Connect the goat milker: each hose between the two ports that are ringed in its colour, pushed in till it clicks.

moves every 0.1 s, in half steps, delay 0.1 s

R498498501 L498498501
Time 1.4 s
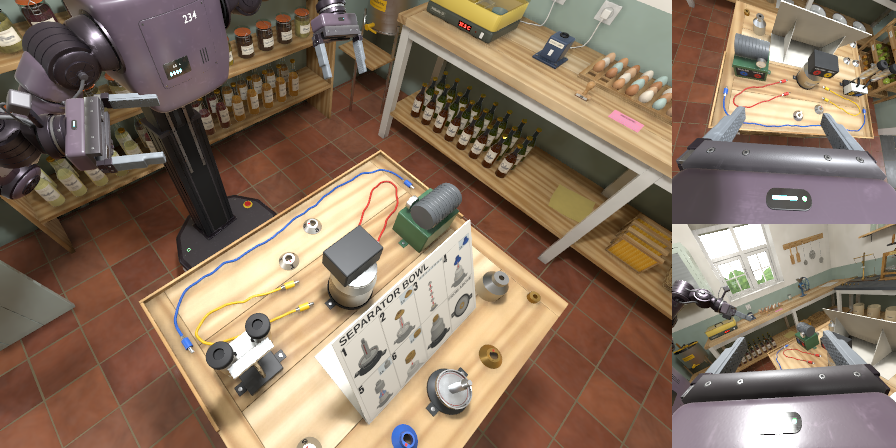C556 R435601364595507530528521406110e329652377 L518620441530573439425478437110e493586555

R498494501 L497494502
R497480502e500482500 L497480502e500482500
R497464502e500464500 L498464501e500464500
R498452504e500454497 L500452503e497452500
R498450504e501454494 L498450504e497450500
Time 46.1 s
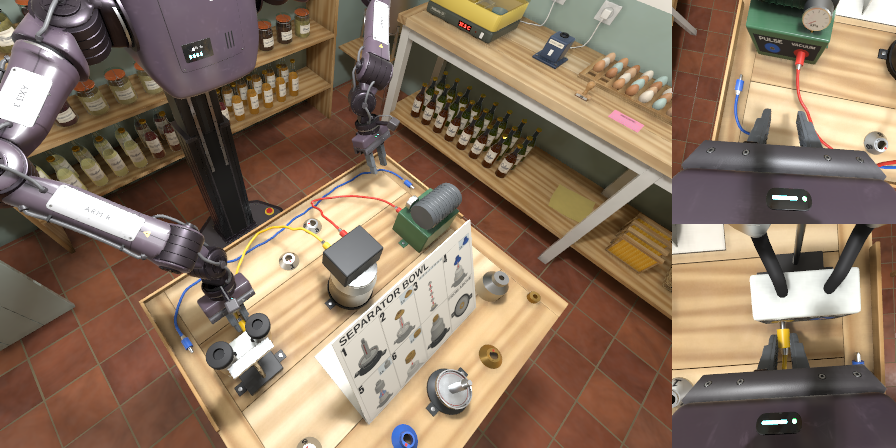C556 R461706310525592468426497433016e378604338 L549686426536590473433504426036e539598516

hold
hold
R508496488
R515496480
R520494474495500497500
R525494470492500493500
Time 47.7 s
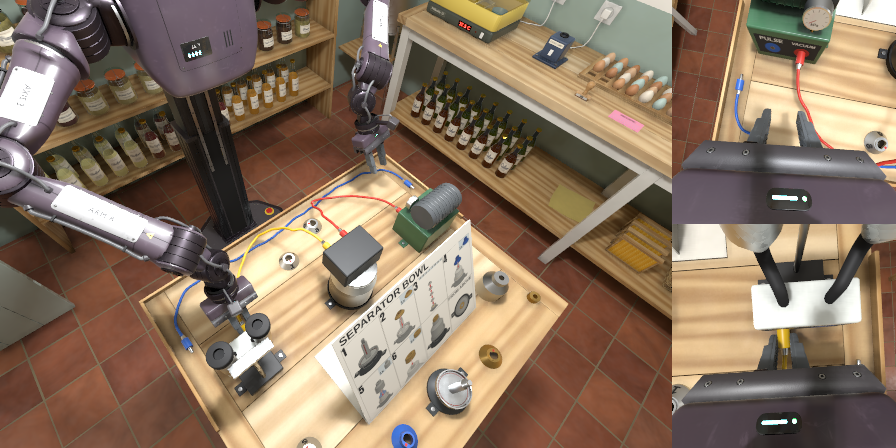C556 R463706308525591467426497433016e379605338 L549686426536590473433504426036e539599515

R494498505501500502500e503492498
hold
hold
hold
R494498505501500502520 L497498502500500500491
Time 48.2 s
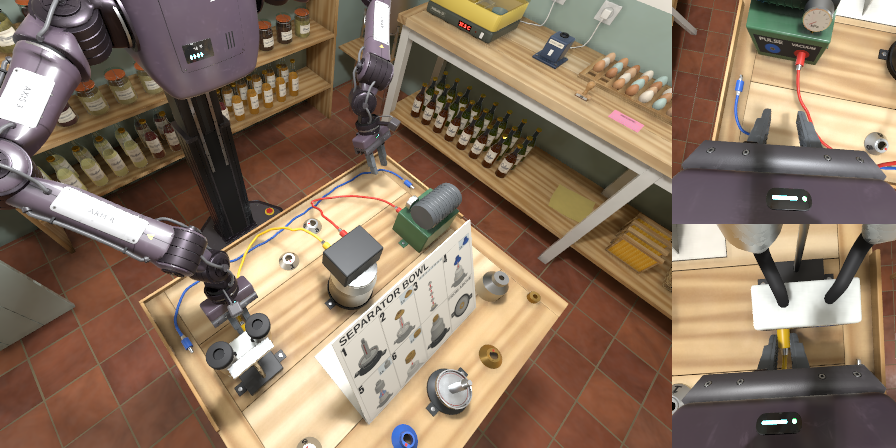C556 R463706308525591468426497433016e379604338 L549686426535590473433504426036e539598516

hold
hold
hold
hold
hold
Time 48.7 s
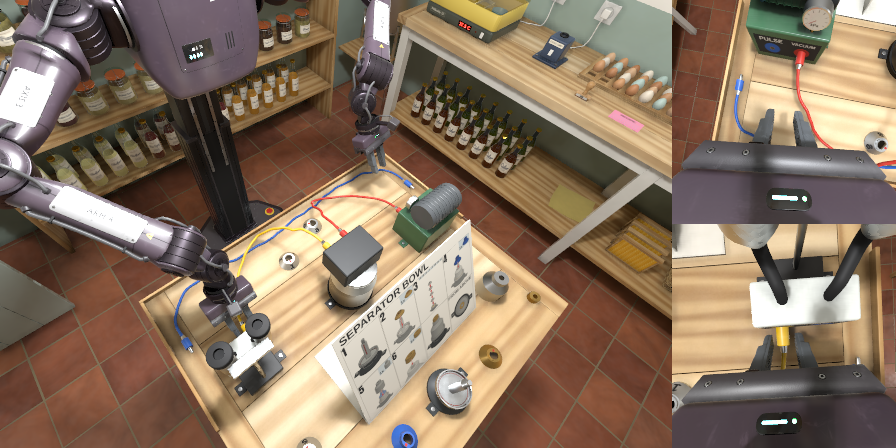C556 R462706309525591468426497433036e379604338 L549686426535590473433504426027e539598516

R500496503 L503500500
R495480507 L521508504501502502500
R486462511 L542516508
R465446510499500498500 L562522517501504502500
R445444505 L575526524501506504500
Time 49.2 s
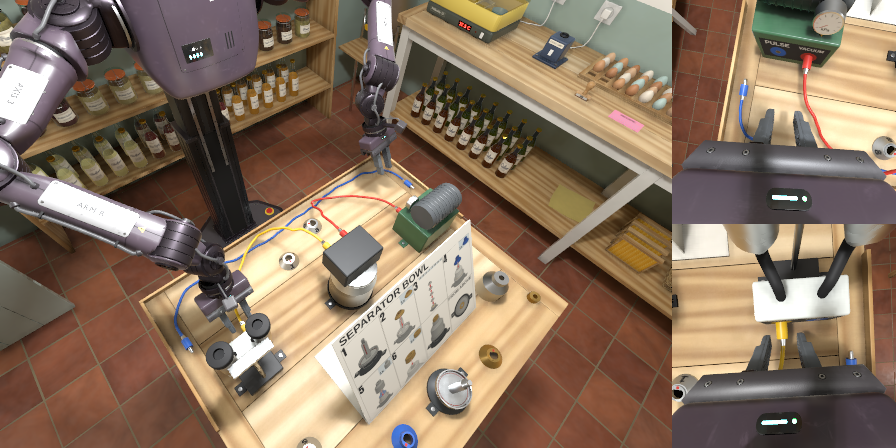C556 R458699310525591468426497433036e373600338 L558690428534590474432504427027e538598517

R423466490500500497500 L584524533498506504500
R409492475500500497500 L587524536497506502500
R404502469500500497500 L570532534497506502500
R407506469500500497500 L550540527496504501500
R424520478500500497500 L525538516
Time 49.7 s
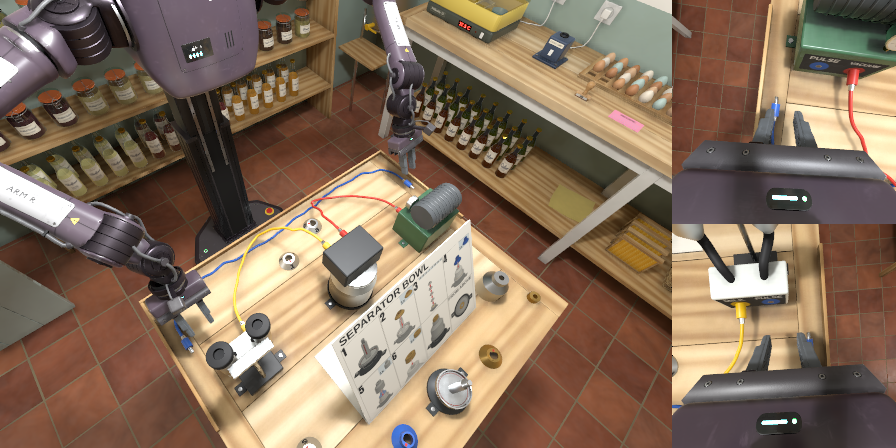C556 R434695304527591468425499433036e352594345 L579699437529591470428500431027e537597520

R448532485500500497500 L507530509498502501500
R470534491 L501516504
R486528496
R496516501
hold
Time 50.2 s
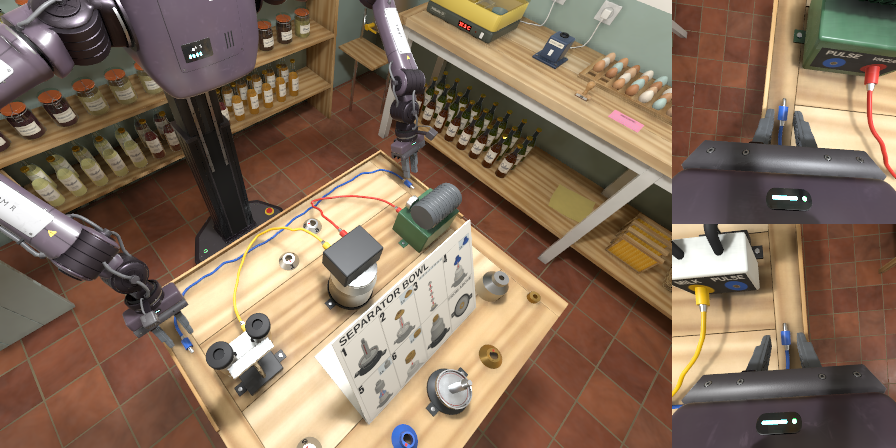C556 R427703301528591468425500433036e349595346 L580703438528591469427499431027e537599519

hold
hold
hold
R500518503502500499500 L500518500500502497500
R501536504 L501538502
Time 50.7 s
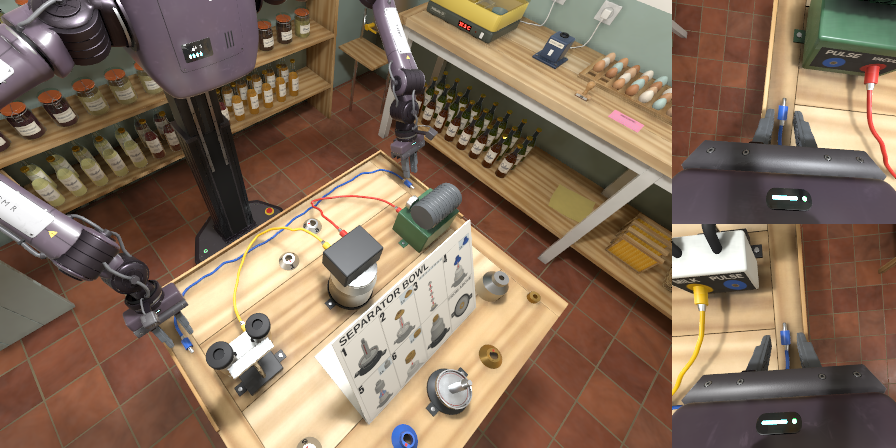C556 R427703301528590468425500433036e350595346 L580703438529591469427500431027e537599519

R501546504 L500546503500504500500e507518477
R501542504 L500542503
R498534504e521510491 L500532500
R497522502 L497524502
R498510501 L498510501
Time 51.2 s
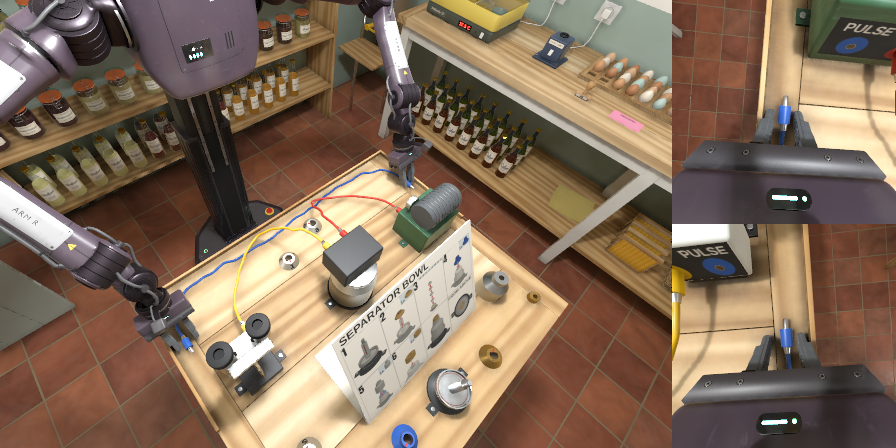C556 R427714302528591469425500433036e354599344 L580715438528591469426500433027e538603515

hold
hold
R501498502500500500464 L498500501500500500473
hold
hold
hold
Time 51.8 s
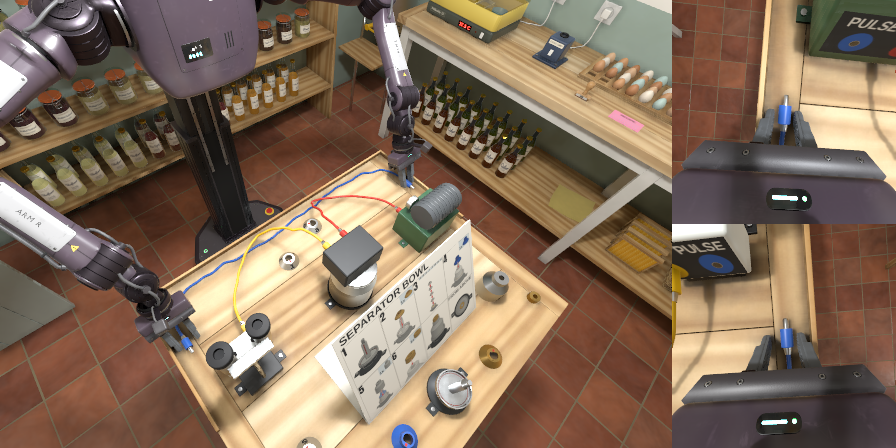C556 R427715302528591469425500433036e355600344 L580716438528591469426500433027e538604514

hold
hold
hold
hold
hold
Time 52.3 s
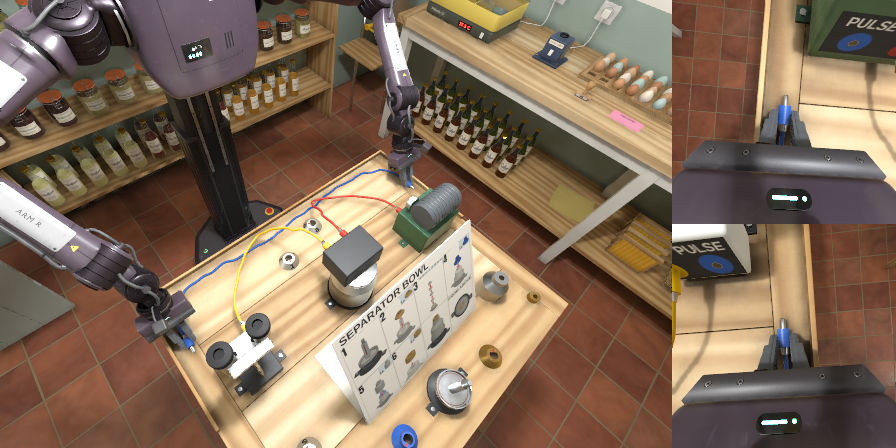C556 R427715302528591469425500433016e355600344 L580716438528591469426500433016e538604514

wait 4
R500498503
hold
hold
hold
R502476503 L496476498
R510454510498500501500 L489454493502500499500
R527448524497502502500 L472448474503500495500
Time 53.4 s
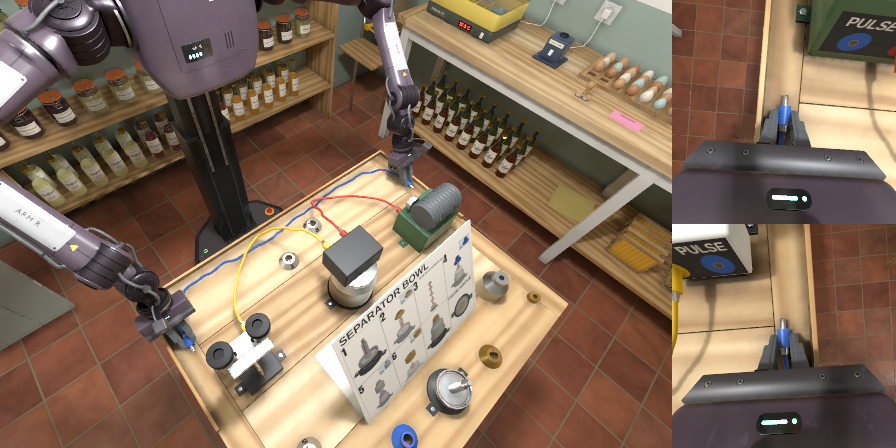C556 R428712302528591468425500433016e354598344 L579712437529591469426500433016e538602516

R548456538495500504500 L453458453505500491500
R560476531494500505500 L457478440505500491500
R564498516494500505500 L473498437505500493500
R550508501495500504500 L491510451505500496500
R529508492 L504510469
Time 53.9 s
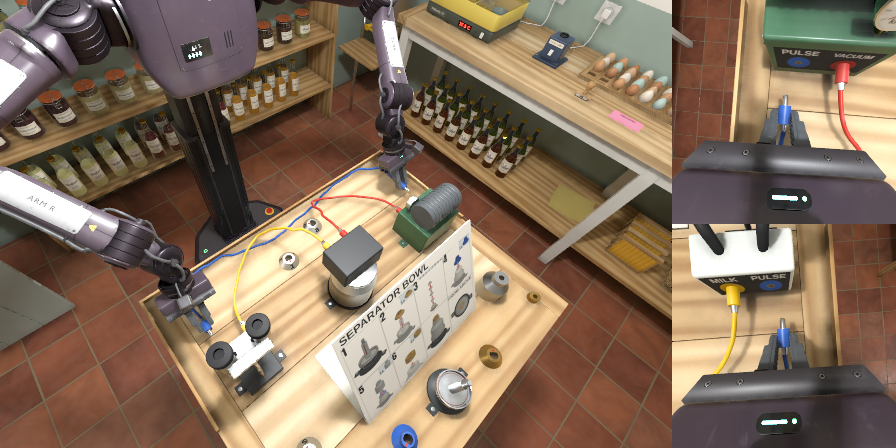C556 R442705309525590464426494433016e362600341 L571706423534590473426509434016e540606507

R511504494 L506504488
L500498500499500498500
hold
hold
hold
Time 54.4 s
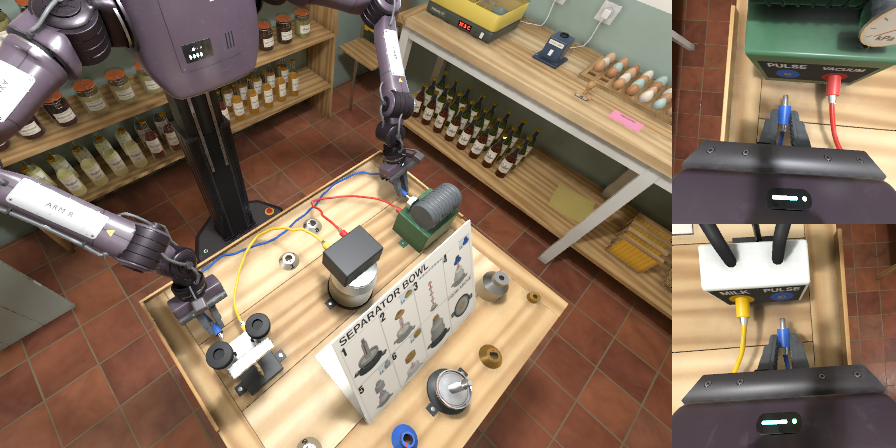C556 R445706308525590463425493434016e364601341 L572707421535590473426510434016e540607506

hold
hold
hold
L505496491501500502500
L515494480504500505500
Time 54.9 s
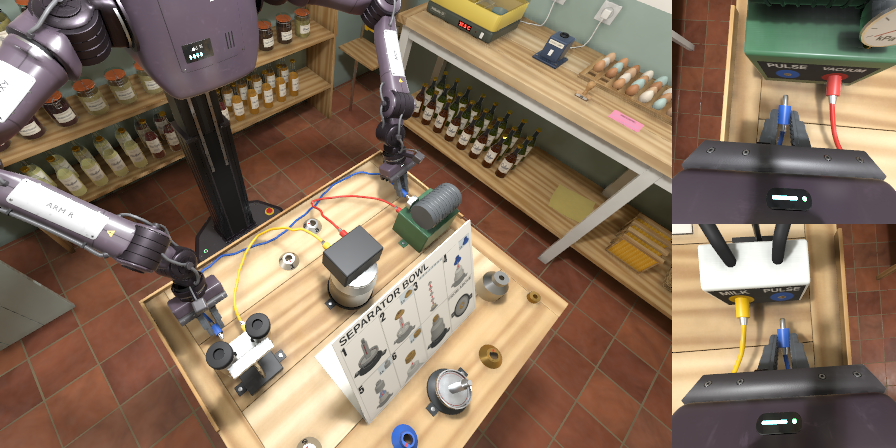C556 R445707308524590463425493434016e364601341 L572707420535590473426509434016e540607506

L517496476
L515498480504500502500
L512498486
L510496490
L508498494499500498500
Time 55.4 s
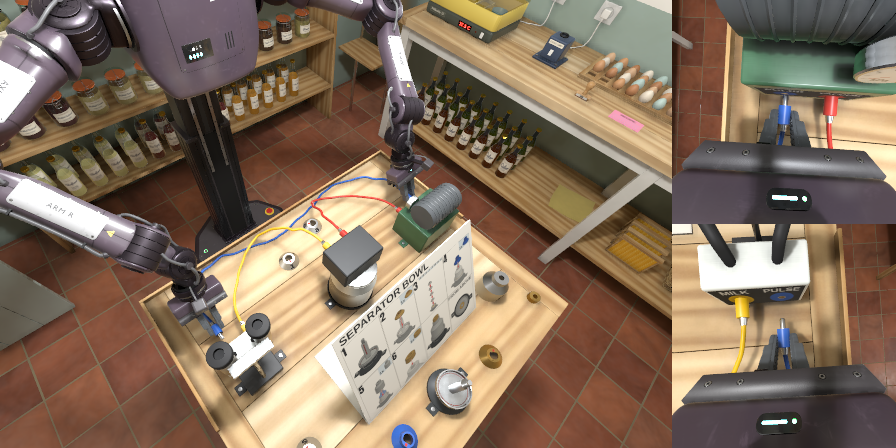C556 R445707308524590463425493434016e364601341 L577707415533591476425510434016e542609499

L505498493
L503498495
L503498495497500500500
hold
hold
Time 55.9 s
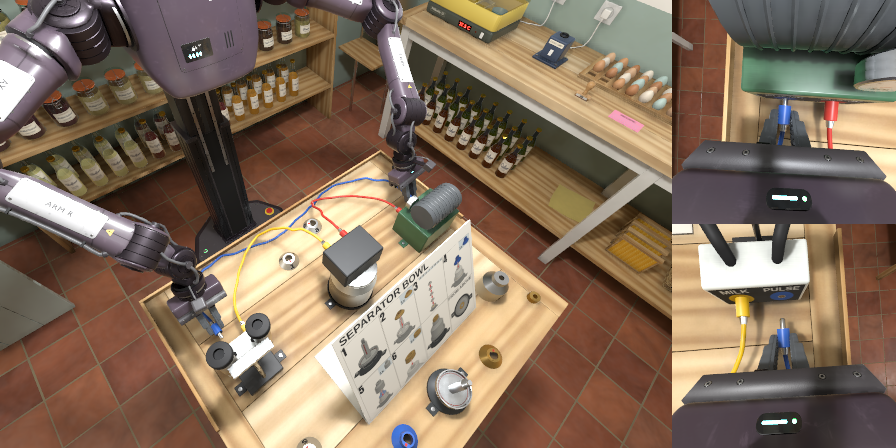C556 R445706308525590463425493434016e364601341 L578707414533591476425509434016e542609498

L508496488
L515494480
L520494474496500495500
L526492469492500493500
L526492469489498493500
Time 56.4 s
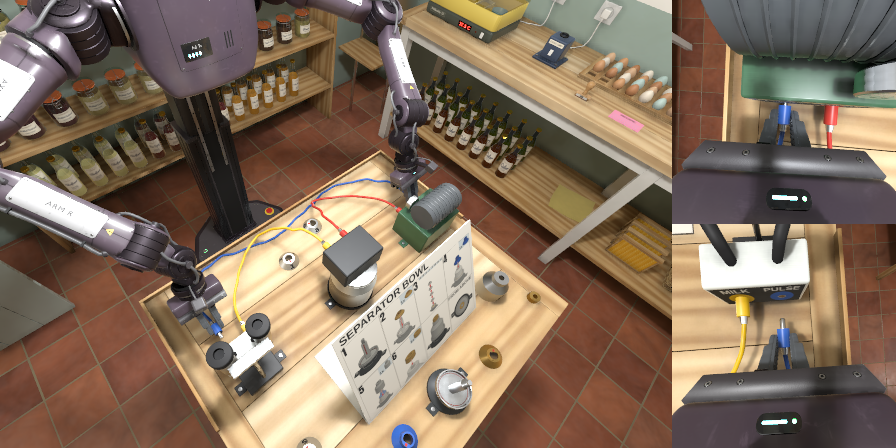C556 R444706308525590463426493434016e364601341 L579707413533591476425510435016e542610495

L525492470488498492500
L525492470487498490500
L525492470487500490500
hold
hold
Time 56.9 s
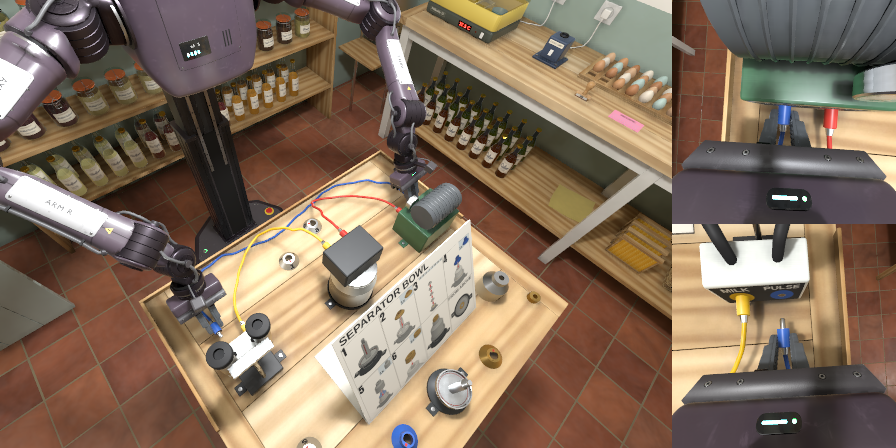C556 R444706308525590463426493434016e365601341 L580707412536590474425510434016e541610496

L516494482496498498500
L507494492500498503500
L499496498500500503500
L492496503501500502500
L492496503501500502500
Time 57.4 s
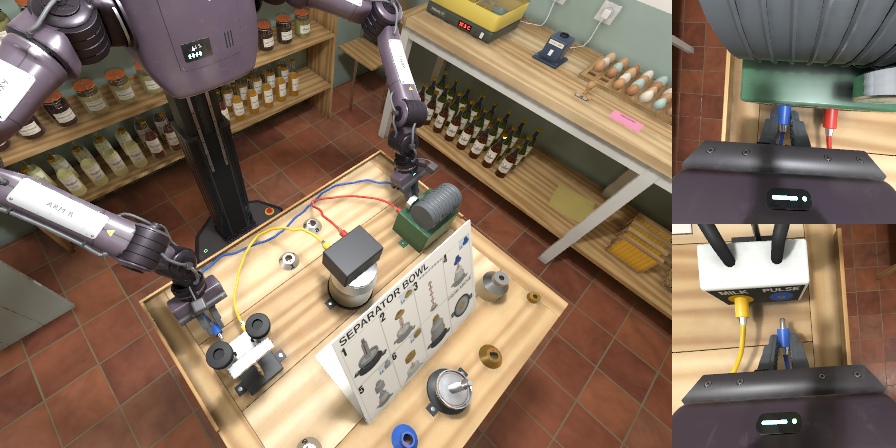C556 R445707308524590463425493434016e365601341 L580707412534591475425510434016e542610496

hold
hold
hold
R505496491501500502500 L492498503500500500520
R514496479504502505500
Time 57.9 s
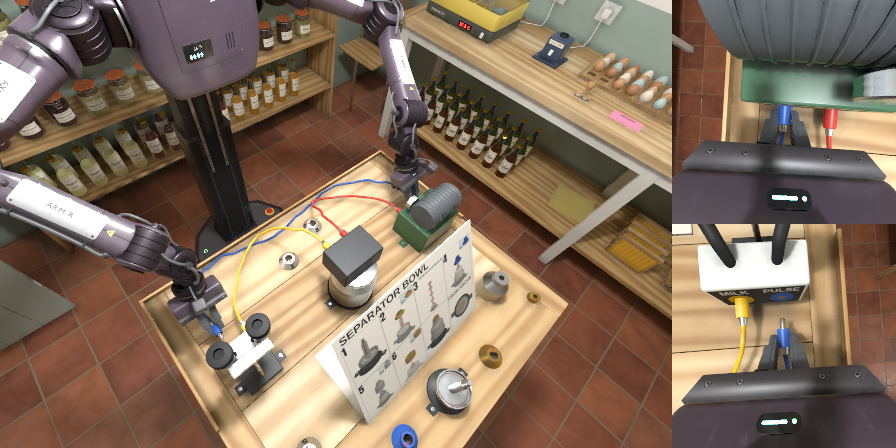C556 R445707307524590464425493434016e365601340 L580707412534591475425510434016e542609496

R517496476504502505500
R516496482502500503500 L492498506500502503500
R512496486
R507498489
R508500491 L498498501
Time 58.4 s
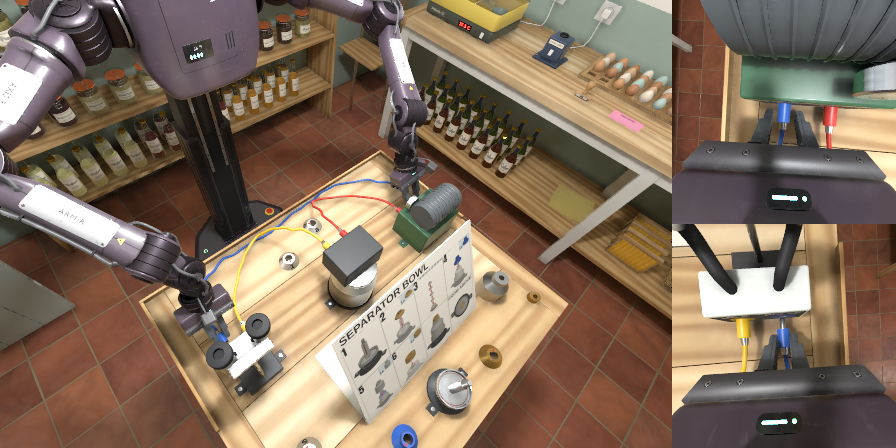C556 R449706302521591466425492434016e371602339 L579707413533591475425509434036e542609497

R508500491499500498500
hold
hold
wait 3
L501498502
hold
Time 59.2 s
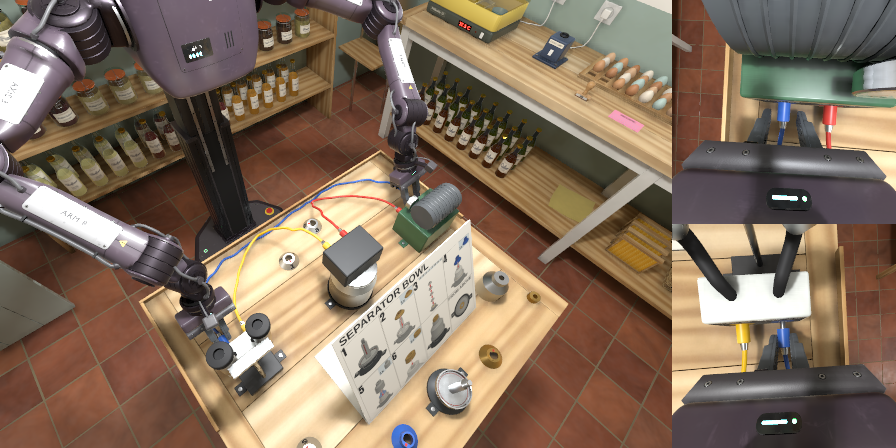C556 R450706301521591466426493434016e372602339 L579707413533591475425509435036e542609497

hold
hold
R511496488
R518494481
R524492473496502495500 L500500500
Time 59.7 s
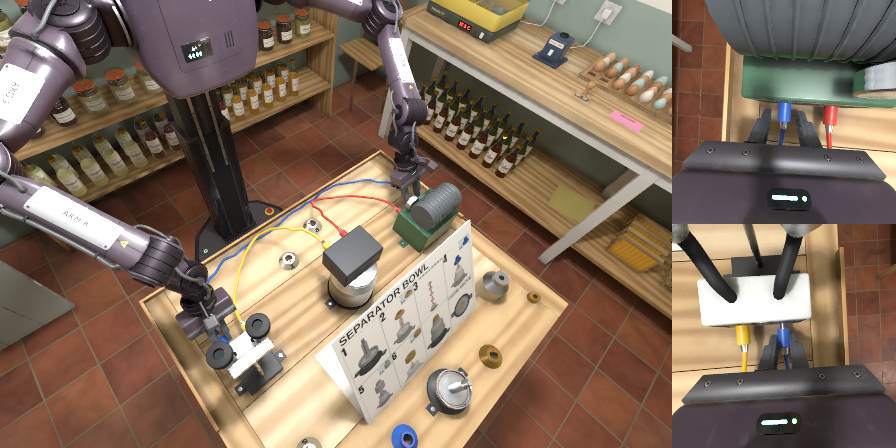C556 R451706300521592466426492433016e374603339 L579707413533591475425509434036e542609497

R526490469492502493500
R528490465490502490500
R528490465487502487500
R528490465486502486500
R528490465484502487500
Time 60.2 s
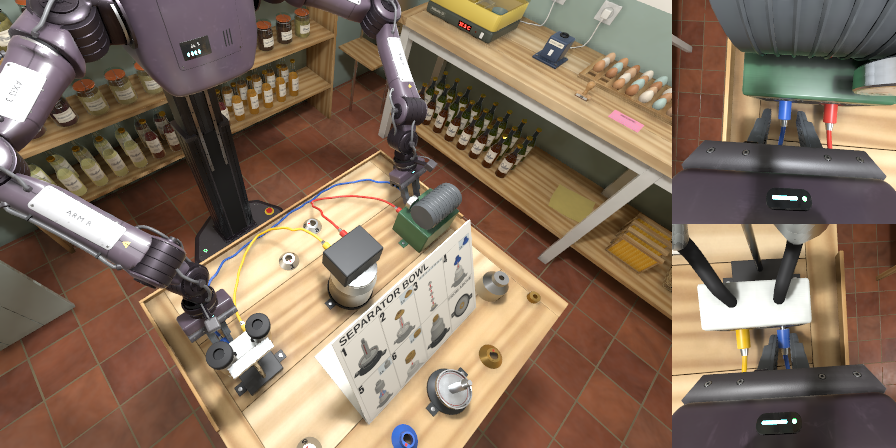C556 R451706300522591465426492434016e375603339 L579707413533591475425509435036e542610496

R528490465
hold
hold
R531490462494502492500
R535488460495502494500e522496495
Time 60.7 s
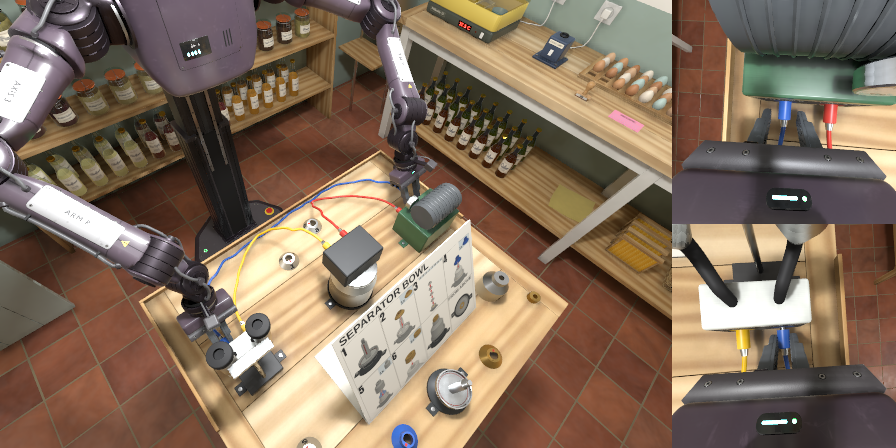C556 R452706299523590463426492434016e374604339 L579707413533591475425509434036e542610496

R533488464495502494500e519494495
R530488466495502494500
R528488468496500495500
R528488468496500495500
R528488468496502495500
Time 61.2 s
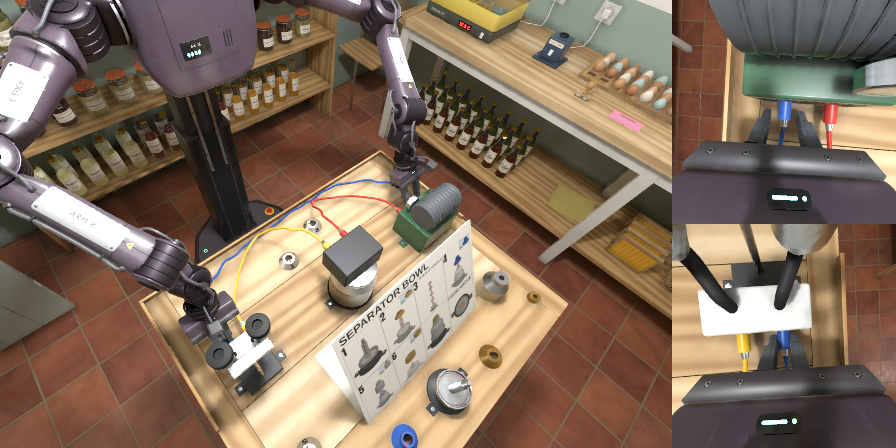C556 R452706299520592467426492433016e377603338 L579707413533591475425509434036e542610496

R526488469496502495500
hold
hold
R518490481495500494500 L500502497
R508492491498500497500
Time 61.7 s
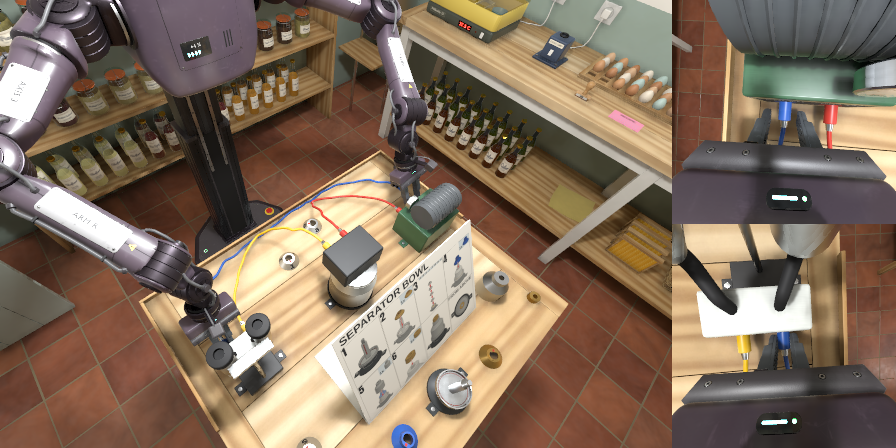C556 R452706299518593469426492434016e378603338 L579707413533591475425509434036e542610496

R502494499499500498500
R497494505500500500500
R498494507
R498494507
hold
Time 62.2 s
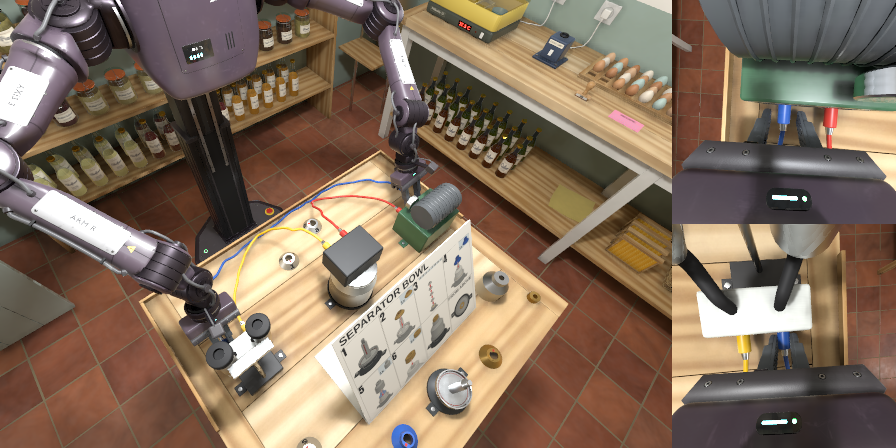C556 R452706299518593469426492434016e377602338 L579707412533591475425509434036e542609497

hold
R495494507500500500520
R495494507
hold
hold
hold
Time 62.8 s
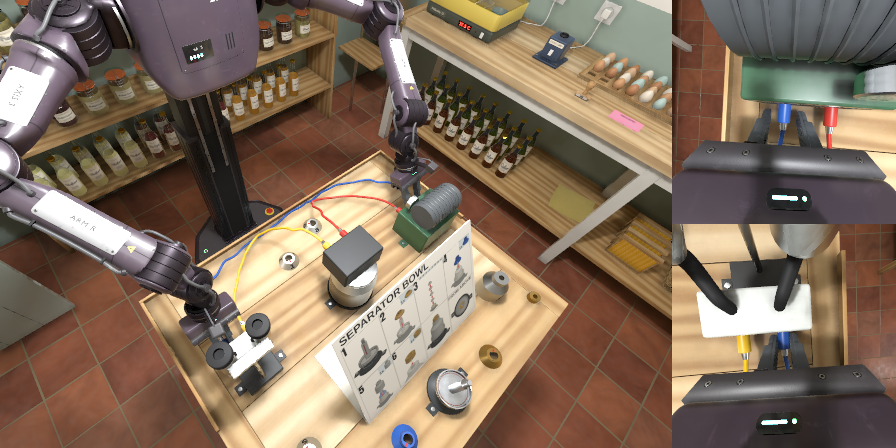C556 R452706299518593469426492434016e376602338 L579707412533591475425509434036e542609497

R497498502
R498498501 L498496501
R495484507 L494482505
R488462517499500498500 L486462511500498500500
R480444529498502497500 L475444523500496500500
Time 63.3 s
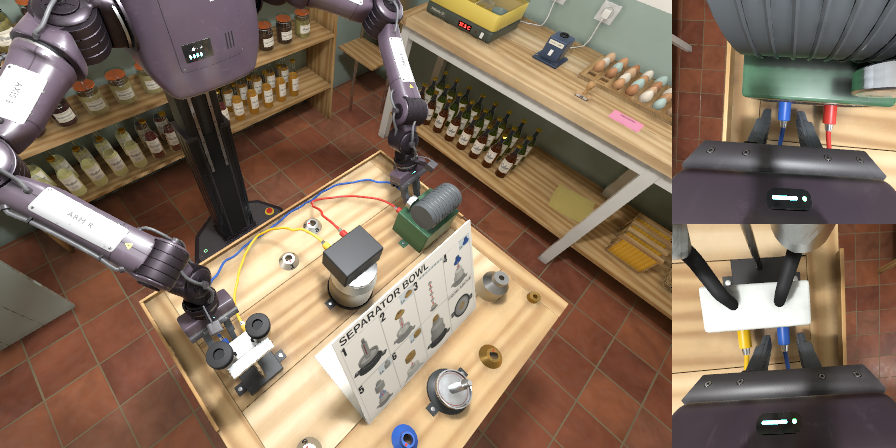C556 R451704300518593469426492434036e375601338 L578706413533591475425509435036e542608498

R467436539498504497500 L465434536499496498500
R456438550498508497500 L456438548499492498500
R448448557496510495500 L450448560499486498500
R446466558495512494500 L450464563497484500500
R448480554493512495500 L453476560497484500500
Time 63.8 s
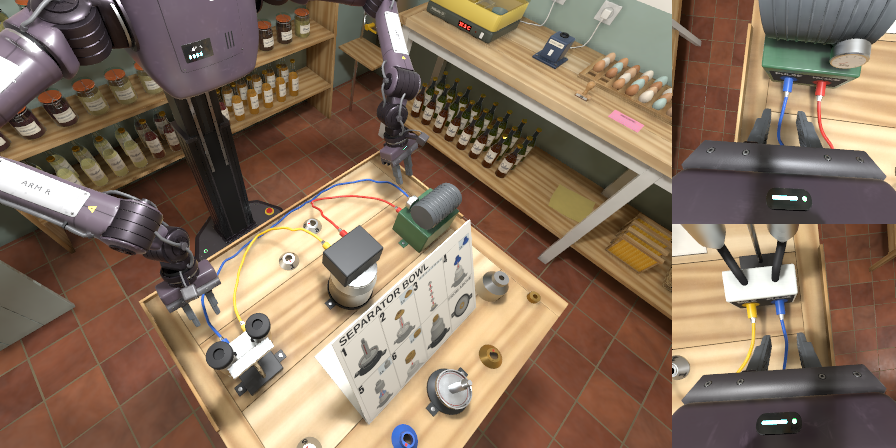C556 R442689311519592465422493438036e359594341 L568690424536590477430509429036e540600512

R456488545495512497500 L463484550497486500500
R469492532496510495500 L475490535497490500500
R484498518 L488496520499494498500
L495500507500498500500
hold
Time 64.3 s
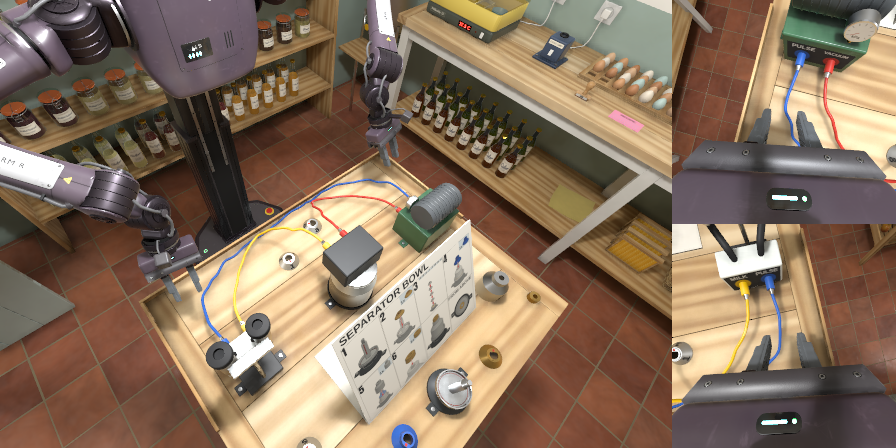C556 R431685322520589459416494446036e348592347 L560686435539589478439508421036e537595521

hold
L500498503
hold
hold
R498498501
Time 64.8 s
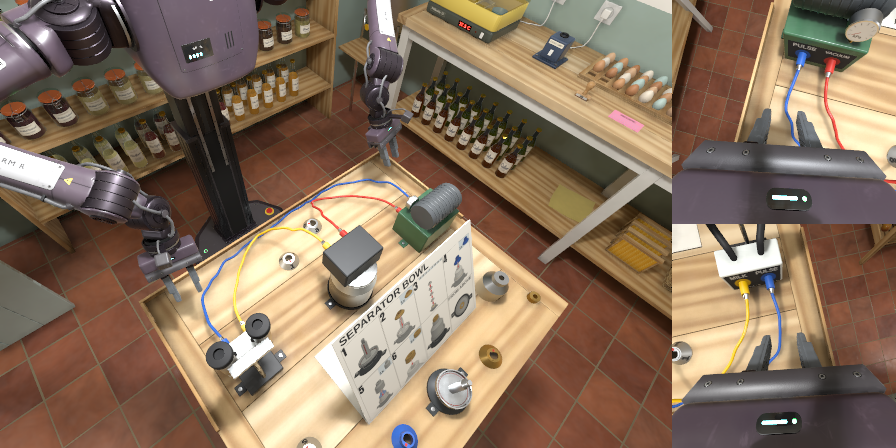C556 R432686322520589460416494446036e348592347 L560686435539590478439508421036e537595521

hold
hold
hold
hold
hold
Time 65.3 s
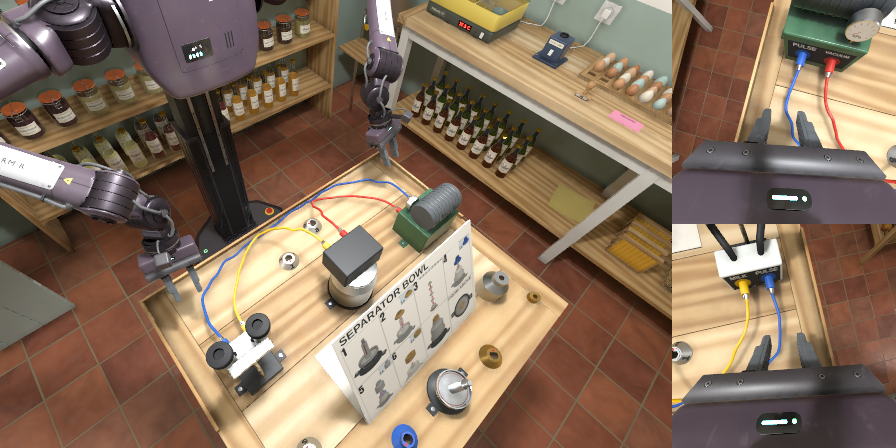C556 R432686322520589460416494446036e348592347 L560686435539590478439508421036e537595521

hold
hold
hold
hold
hold
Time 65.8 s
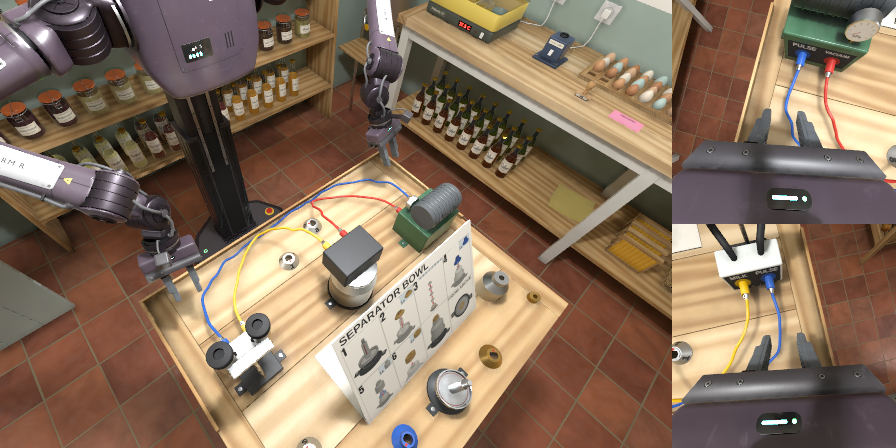C556 R432685322520589460416494446036e348592347 L560686435539590478439508421036e537595521

done
